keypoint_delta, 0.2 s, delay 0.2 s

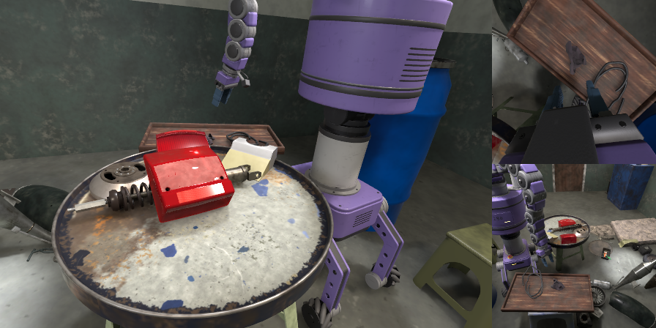R -85 282 1095, -30 94 18, 51 0 86, 47. Base. Camera 870, 4 46 89, 100 -8 0

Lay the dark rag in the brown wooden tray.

R500498500501501501501500501 B500500500
